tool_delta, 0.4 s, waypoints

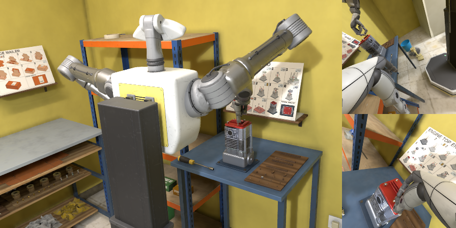R 293 564 1529, -4 100 5, 19 -4 98, 0, tips 18 42 123, 19 61 125, 7 48 71, -11 46 63. L -192 701 1605, 0 100 0, -93 0 36, 74, tips 9 10 133, 16 -112 134, 6 -47 81, -11 -43 72. Base. Camera 817, -2 31 95, 100 8 0

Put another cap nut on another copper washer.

R499500502499503500500t501505498i501494497m500500500r500500500 L500500500500500500501t500500500i500500500m500500500r500500500 B500500500
